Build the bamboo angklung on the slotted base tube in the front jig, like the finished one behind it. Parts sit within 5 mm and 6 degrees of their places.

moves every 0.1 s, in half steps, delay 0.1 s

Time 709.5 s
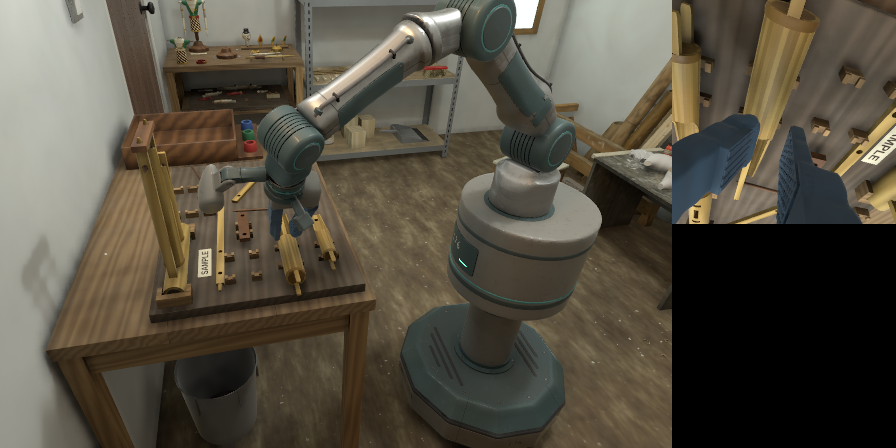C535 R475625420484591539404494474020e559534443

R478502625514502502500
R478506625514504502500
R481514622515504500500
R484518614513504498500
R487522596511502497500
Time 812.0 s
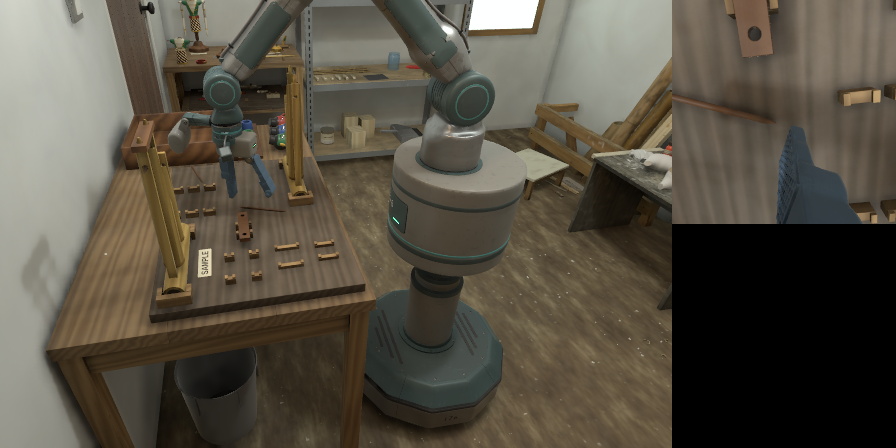C535 R443637472500600500402500518080e511508488

R502510499498498501500
R501520496498496501500
R502526494
R504526495500498500500
R502520499500498500500
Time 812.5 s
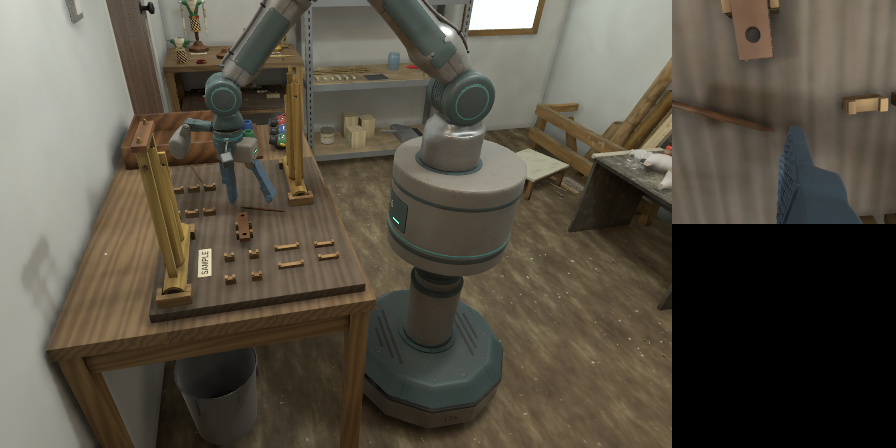C535 R443641471500600499401500517080e509509488

R504510501
R508504500
R518500497
R528498496
R541498495
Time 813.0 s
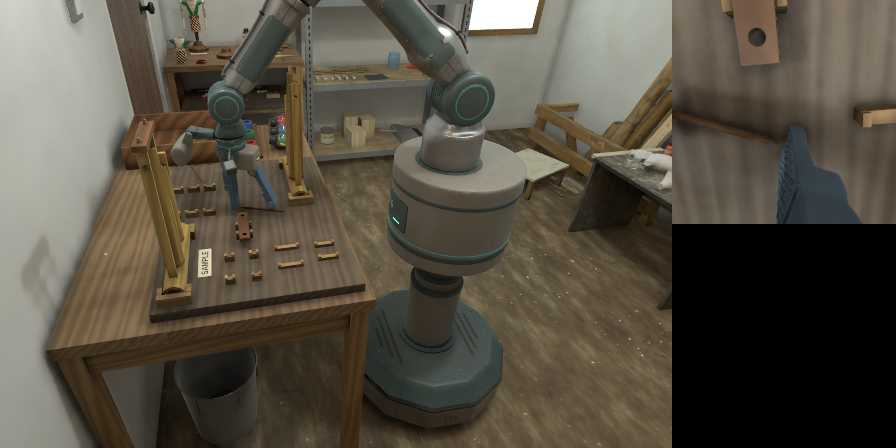C535 R445645471500600499401500516080e508510487

R550498494
R557498490
R560498488
R561496491
R560498493
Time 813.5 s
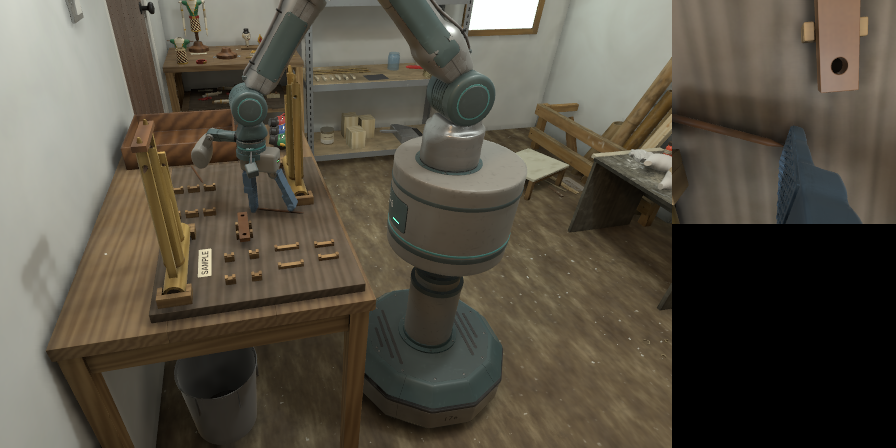C535 R459645468500600499401500516080e516504485

R561498491
R561498491
R561496491
R561498491
R559498492
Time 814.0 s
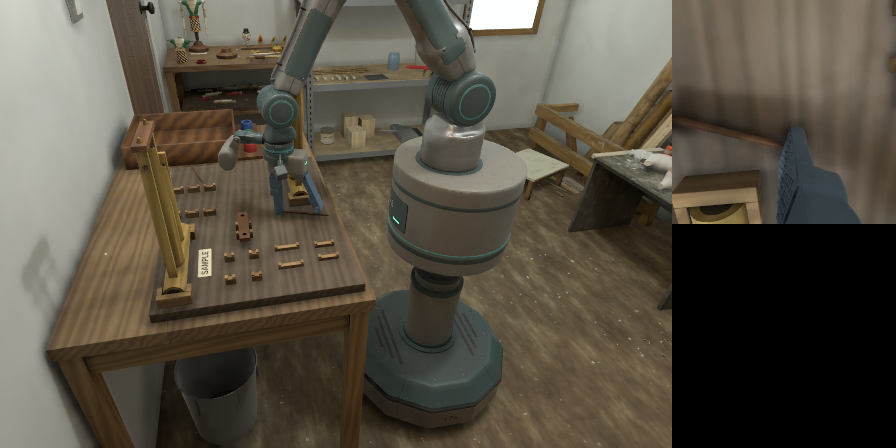C535 R474644466499600500401499516080e523499484

R552498492
R542498493
R531498494
R520496497
R510494501
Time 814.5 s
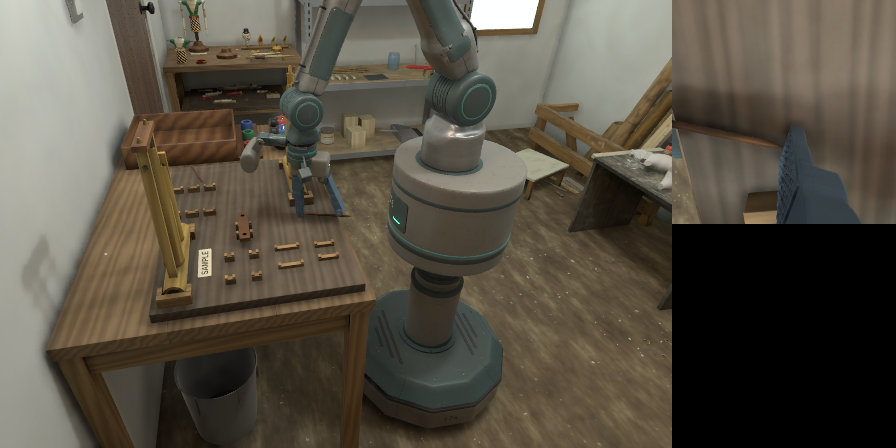C535 R485645464500600500401500516080e528497483

R504486501
R499474502500496500500
R502464501501486498500
R509458496503474497500
R521466493506458495500
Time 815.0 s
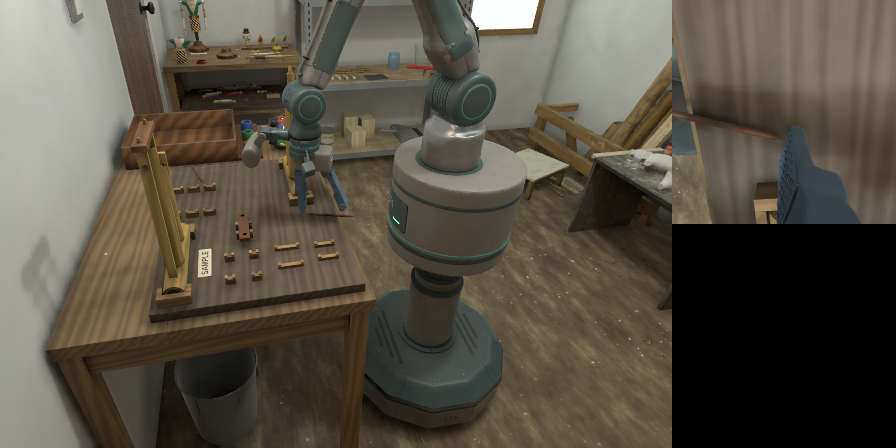C535 R486639464501600500400501509080e533494484

R532476491506444493460
R539486488509438492460
R544490486509436492460
R544494486507436492500
R543498488507436492500
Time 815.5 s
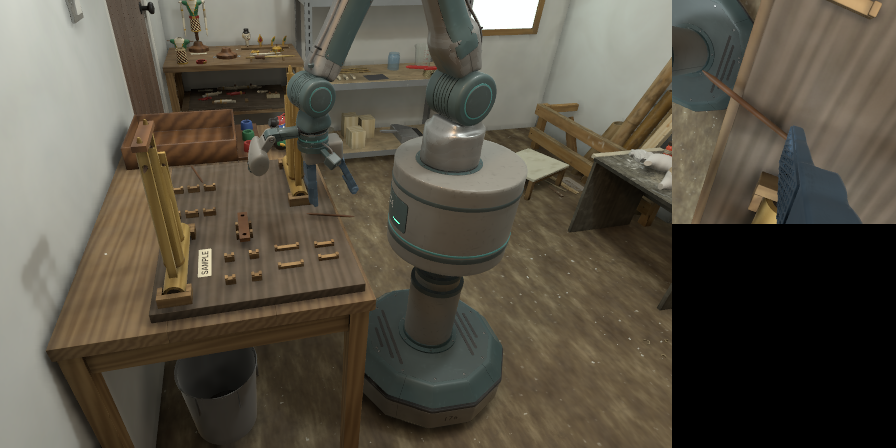C535 R494635461504600507407506464080e538492482

R543500489507438490500
R543502489507438490500
R542502491507438490460
R540504493507438490474
R535508494509440490500
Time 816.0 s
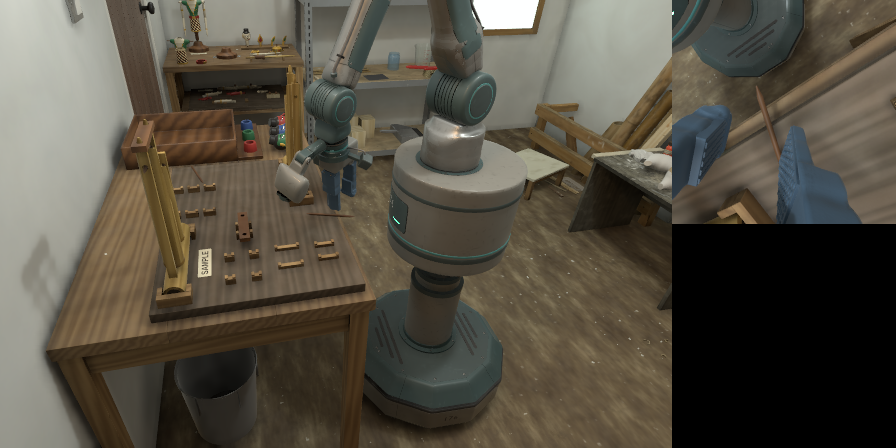C535 R504635458506598517443517420040e542491478

R528512496509446490500
R519512499507458492500
R512508501502474492500
R506504502501488496500
R503500503
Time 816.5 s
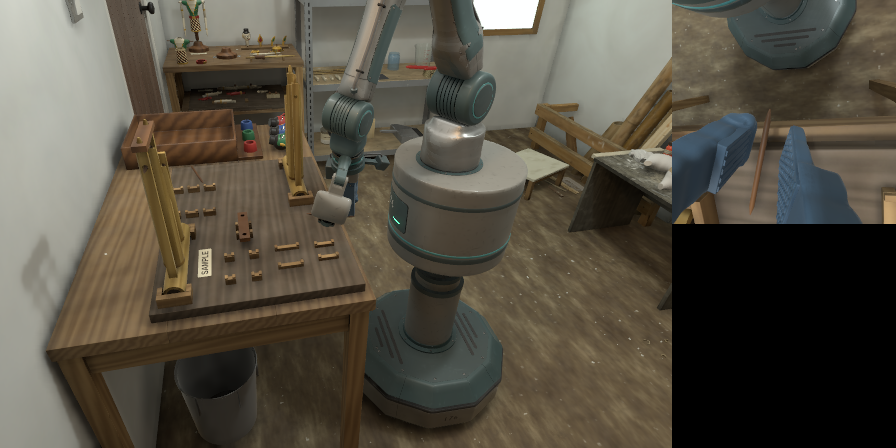C535 R511638457504597525483526405022e542493472

hold
hold
R502508509498498499500
R502518515498494499495
R504530522500492500500
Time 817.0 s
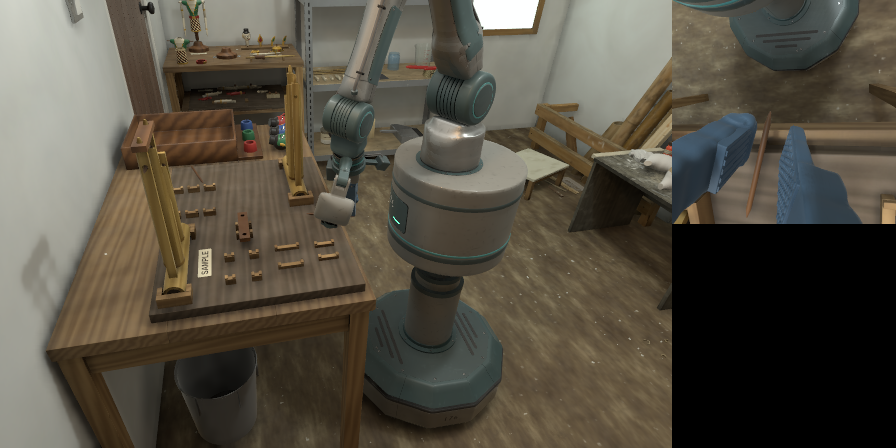C535 R511640458504597525486526404022e541494471

R504534522499492502493
R505534520499494502500
R503528518
R502518513
R502510509
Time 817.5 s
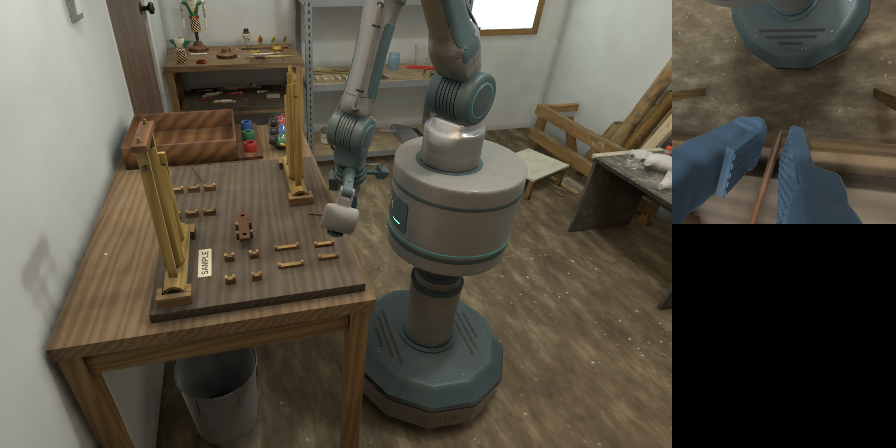C535 R511648462503597525490526404015e536497468

hold
hold
R501498502
hold
hold
R502498501500500500485
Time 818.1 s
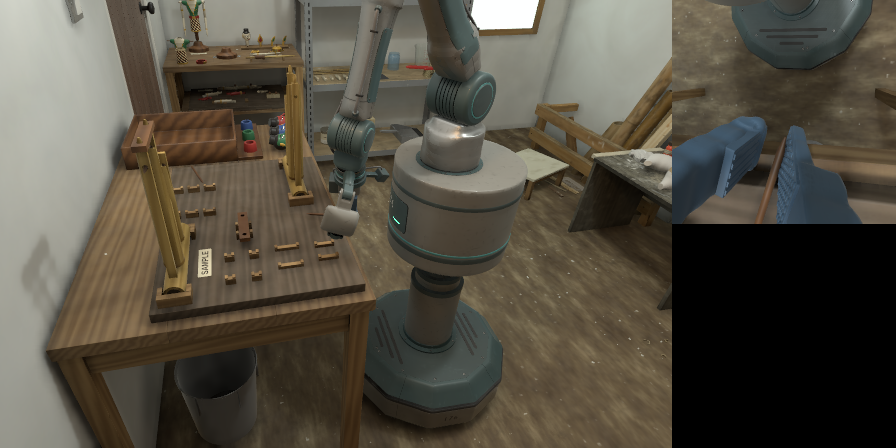C535 R511649463503597525490526404015e535498468

hold
hold
hold
hold
hold
R501492502
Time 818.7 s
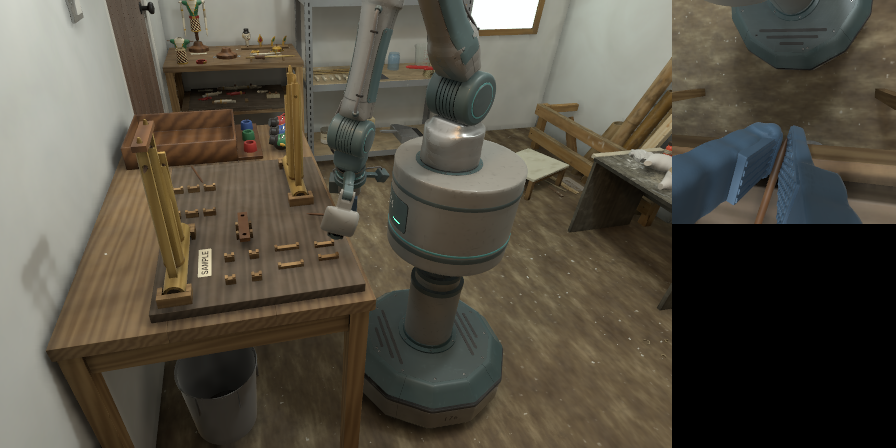C535 R512649463503597526490526404004e535498468

R501484502
R501466504498498499500
R500448506499494498500
R500430515498484493500
R499420525497470489500
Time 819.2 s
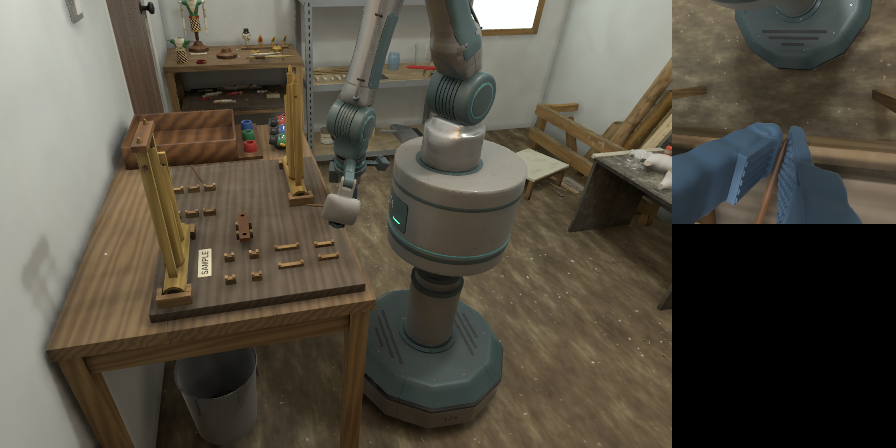C535 R511641464503597525494525403004e540494473

R498416543496458484500
R495418559497452482500
R494422571497448482500
R494424579496448484500
R493426583498446487500
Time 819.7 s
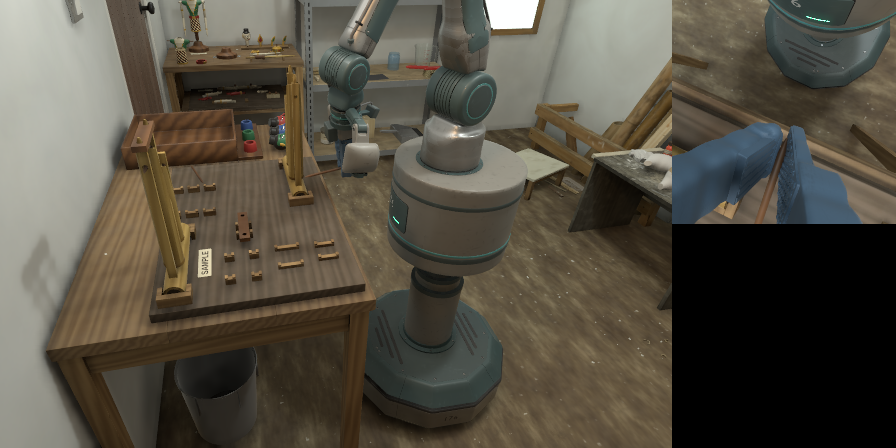C535 R510621476507597522536518408004e555485491

R492430585496446491500
R488436586496446493500
R486442585497446495500
R480448582496446499500
R477452579498448501500
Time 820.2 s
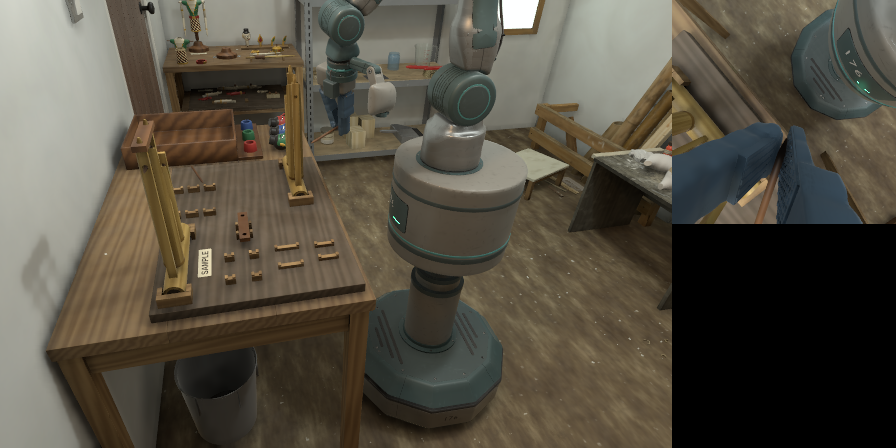C535 R507604498504598518576509436004e574481504

R471456577497450503500
R468460576498450506500
R461464576498452508500
R457464575497454510500
R445466574497456512500
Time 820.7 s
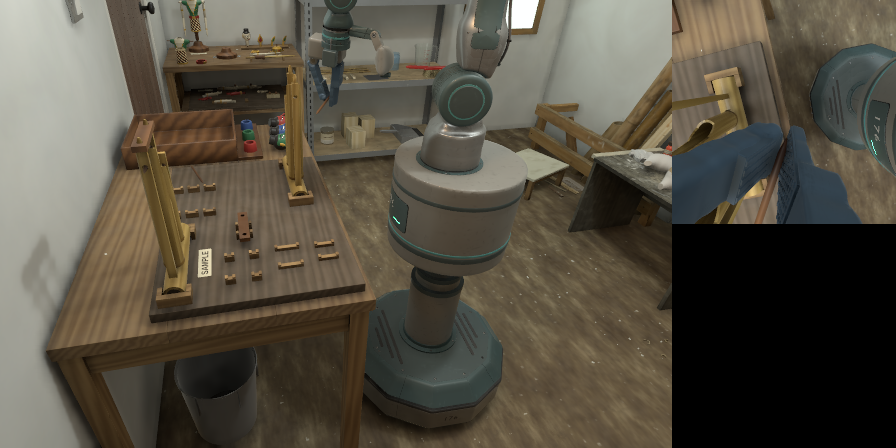C535 R498594517492599512596510475004e584482504

R436466569498458514500
R424468561497460516500
R415472550494462519500
R414478531492466521500
R421482513492472521500
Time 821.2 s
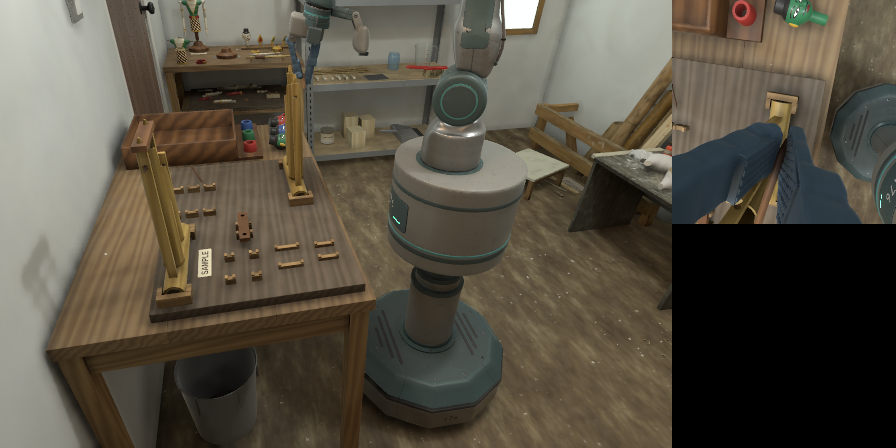C535 R477586532475597499596525512004e574481506

R445488496493480517500
R469492491494488513500
R490496493
R499498498
hold
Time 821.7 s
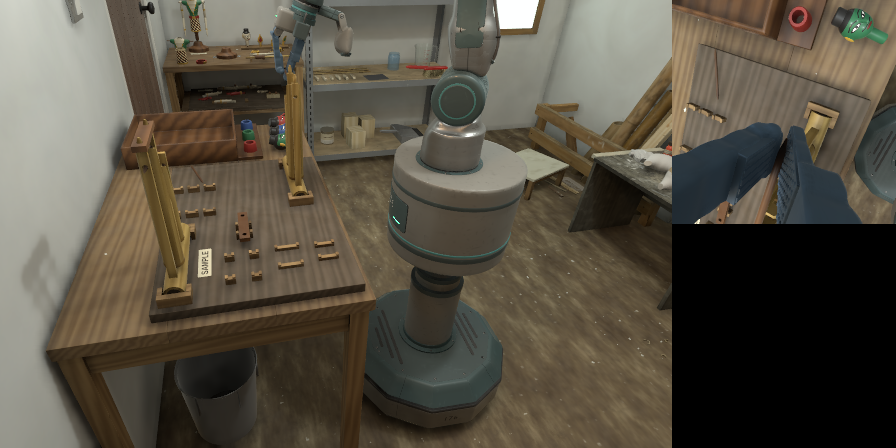C535 R468584532467594493592534521004e570482507

hold
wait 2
R503498497
R504498495
hold
hold
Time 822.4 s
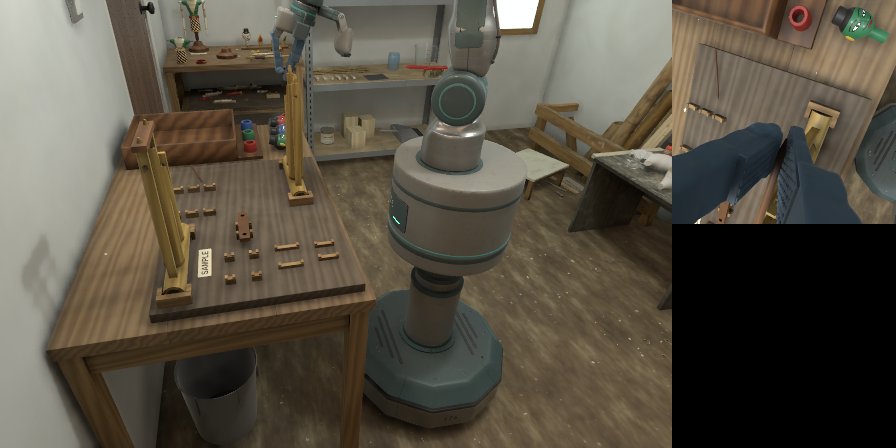C535 R468585531467594493592534520004e570482507

hold
R503498497
R502500492
R501500488501498502500
R503500484
R506498479
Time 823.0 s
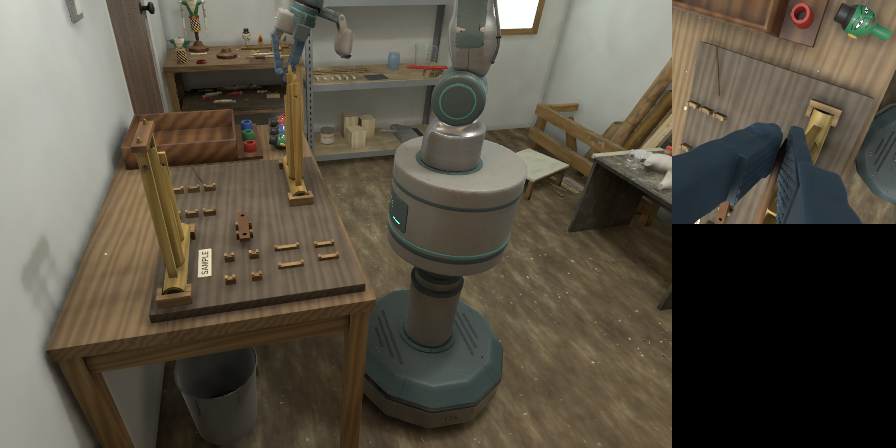C535 R468585530466594493591535521004e570482507

R507498475
R508498471
R509498469
R510498465
R511498464
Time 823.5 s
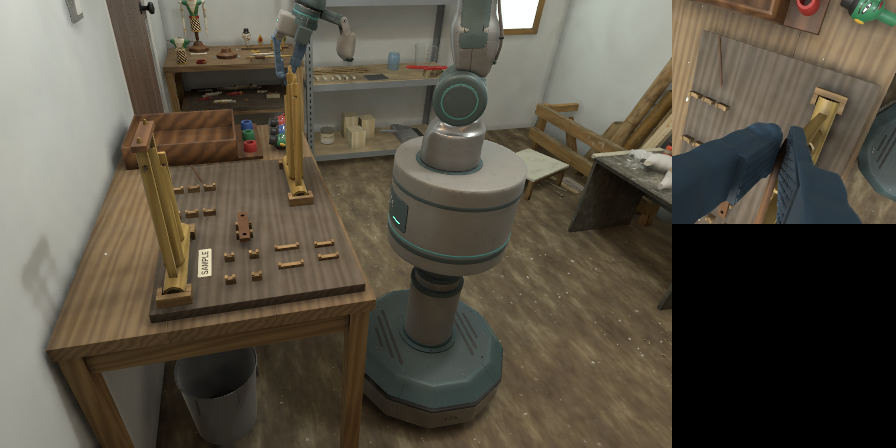C535 R470585522466594493591535521004e574481505

R511498464
R511496464498498499500
R511496464
R511498464
R509498467
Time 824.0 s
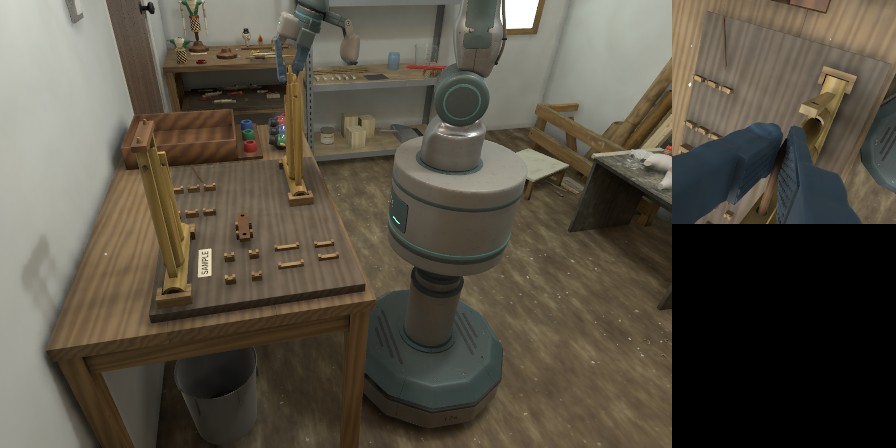C535 R472585514466594492591535522004e577481504

R508498473
R506498481
R504498487
hold
hold
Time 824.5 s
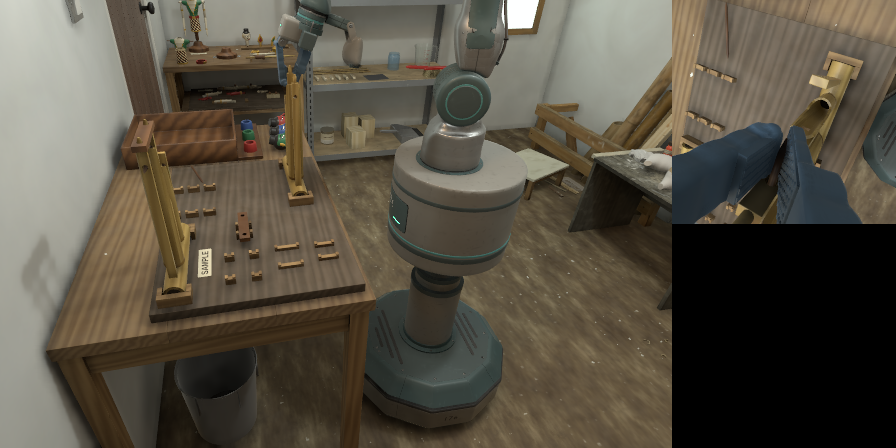C535 R473585508466594492591535522004e579481504

hold
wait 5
R502498501500500500510
R502498501500500500509
hold
hold
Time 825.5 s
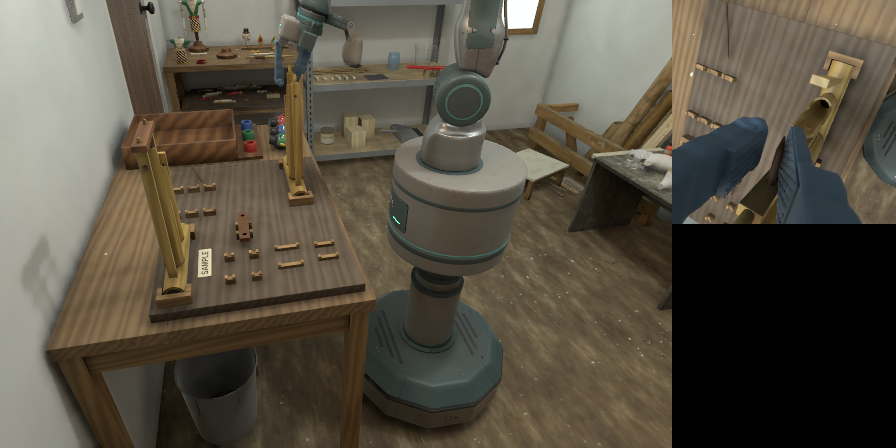C535 R473585508466594492591534522015e579481504

R502496501
hold
hold
hold
R503500505
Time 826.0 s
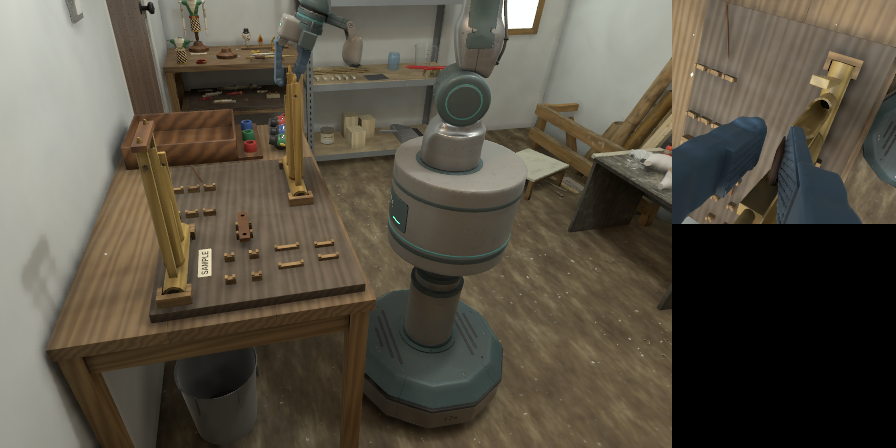C535 R473585508466594492591534522015e579481504

R501500513
R499498527
R495498538
R491496539502502501500
R489494530
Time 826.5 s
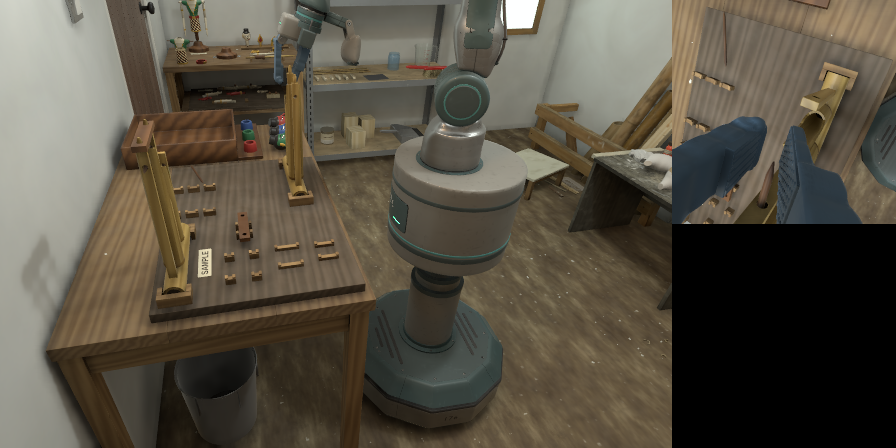C535 R472585514466594492591535522015e577481504

R491492508501502498500
R498492485
R503494468500502500500
R509496463
R508498471
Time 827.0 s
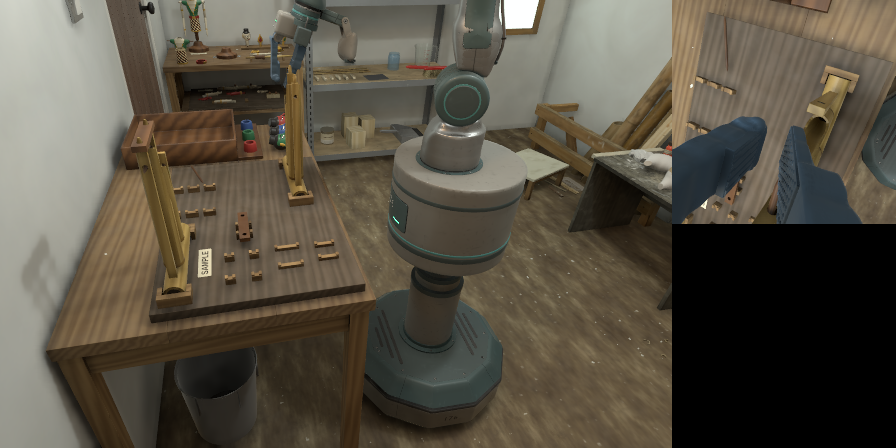C535 R471584513467594493592534520015e576481505

hold
R501498504
R499498516
R498498522
R496498520
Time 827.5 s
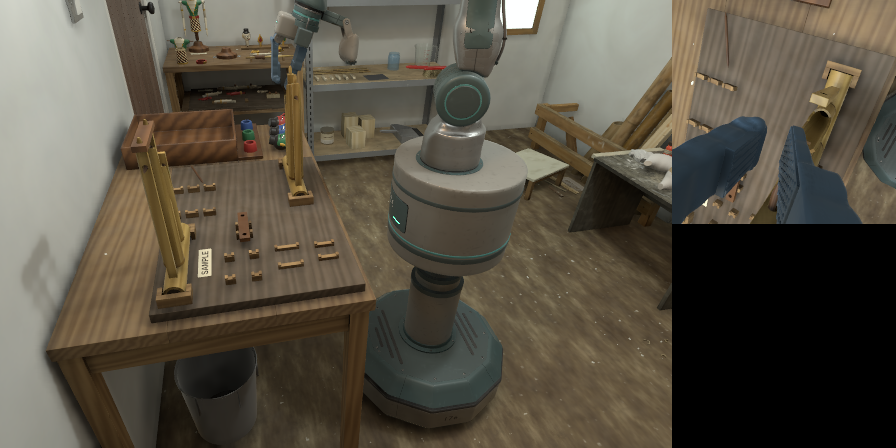C535 R471584512467594493592534520015e577481504

R499498510
hold
hold
hold
R499498510
R494498521501500498500
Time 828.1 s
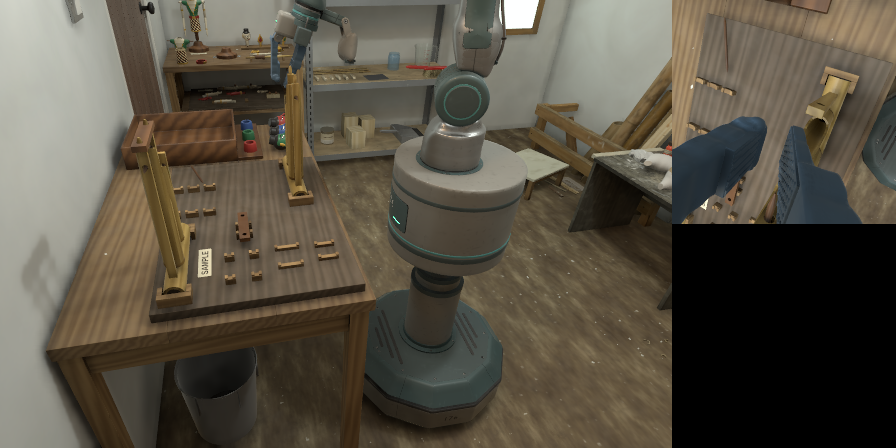C535 R470584514467594493592534520015e576481505

R476498533496502491500
R455502535493504481537
R426520526491506472500
R409538513491506466500
R402560499491508468500
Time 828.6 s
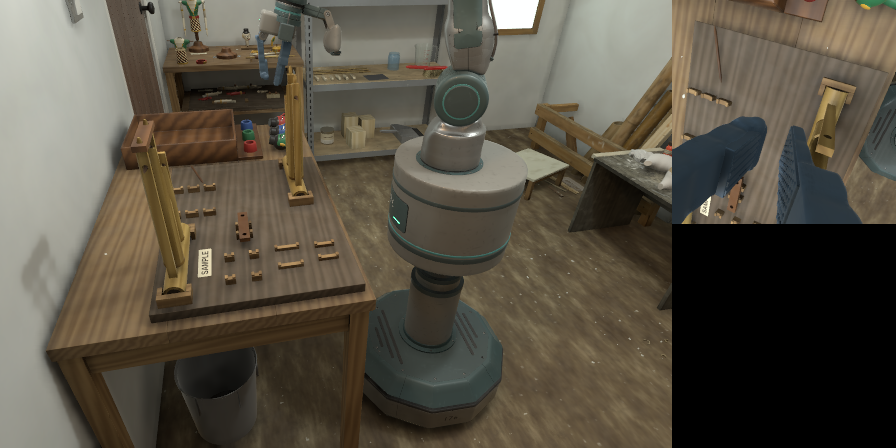C535 R461585521478597489596523517015e559483509

R407576492491508472500
R415584486496510478500
R416588482499514481500
R419592477504520487500
R420594473509522490500
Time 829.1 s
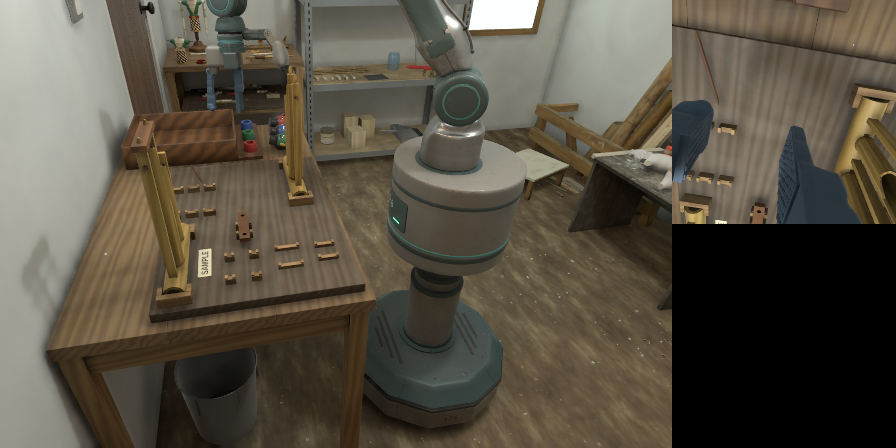C535 R436605519503599485600498507052e519500514

R427594471512524493500
R434592470514526496500
R447582476515524498500
R461568483513520499500
R478544489510514501500
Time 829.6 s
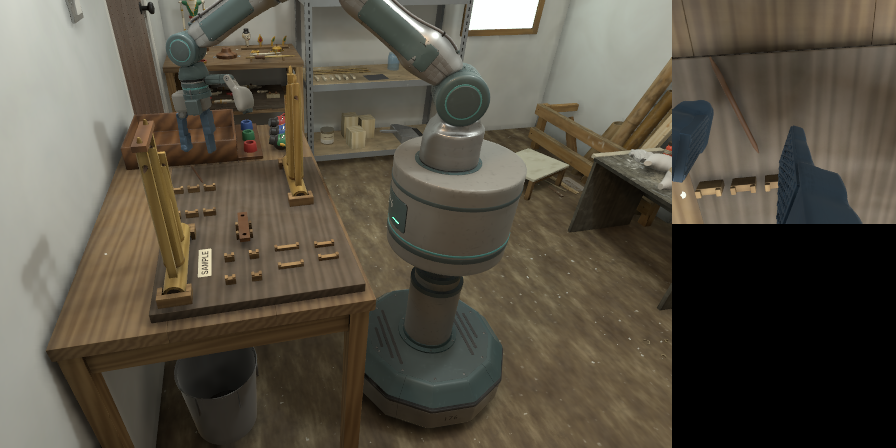C535 R418630513510599494598490486052e496522511

R491524495506508502500
R497508497
hold
hold
hold
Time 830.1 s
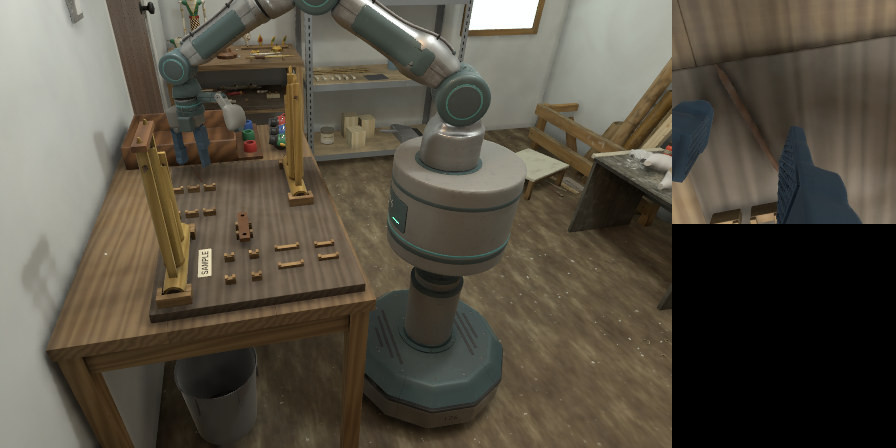C535 R414637512509600498597490478052e492527509

R503502497500502500500
R504510495
R504520495
R504526495
R504526495
R503522497
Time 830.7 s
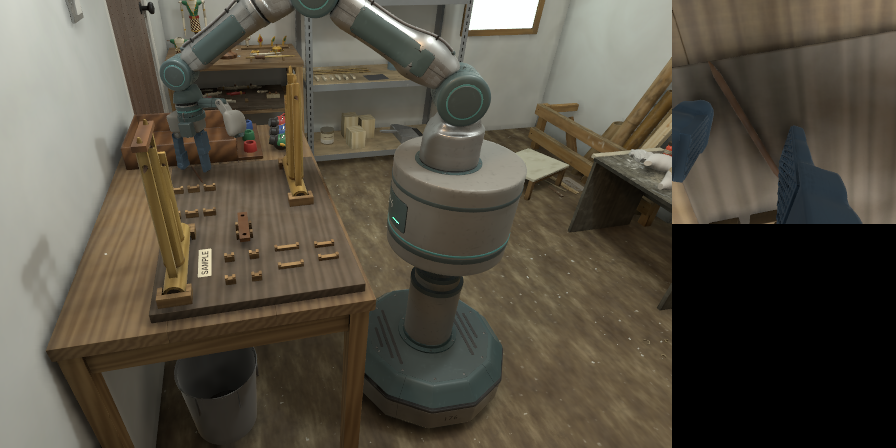C535 R415642511509600498597490477052e491529508

R502516499
R502510499
hold
hold
R502502499500502500500
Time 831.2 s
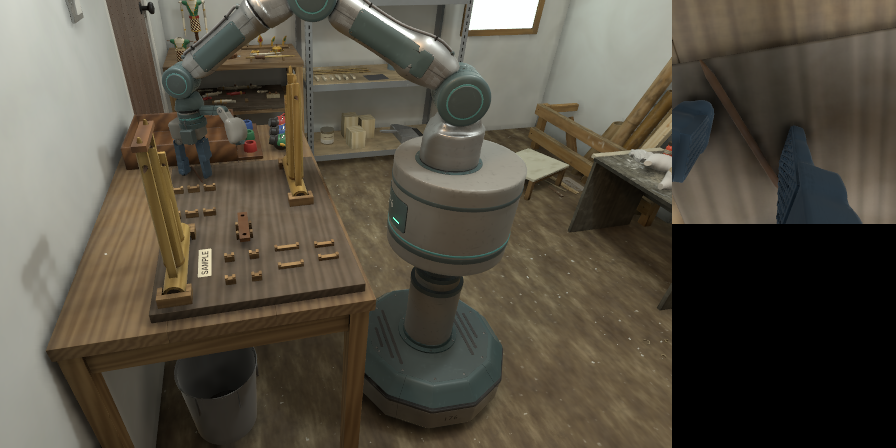C535 R415645511509600498597491477052e490530508

R502500499501504498500
R503500497501512498500
R502500494501522498500
R500500492498536499500
R498500491498546499500
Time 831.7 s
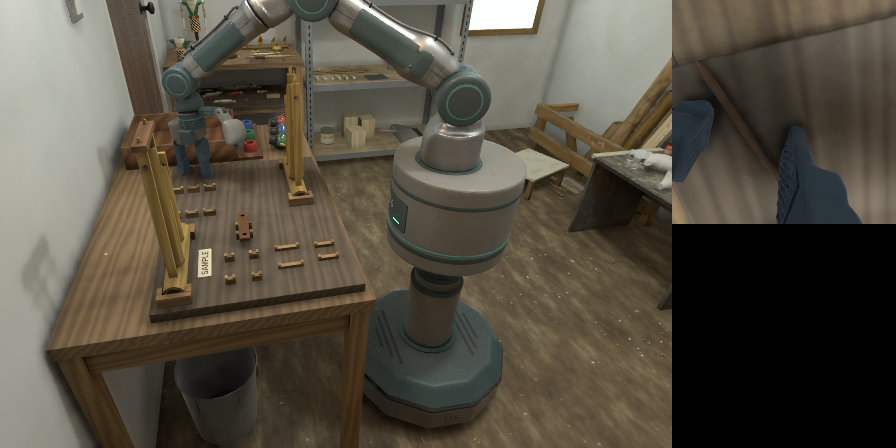C535 R414645510508600498595491469052e490530508

R498500491501552498500
R498500491501552498500
R496500491498548499500
R498498493498542499500
R499496496498526499500
